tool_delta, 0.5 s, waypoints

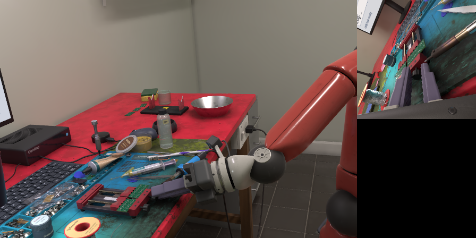R -78 379 660, -96 25 11, 25 69 68, 16. Camera 402, -3 32 95, 99 10 0

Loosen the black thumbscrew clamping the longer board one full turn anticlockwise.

R500499500497500490493
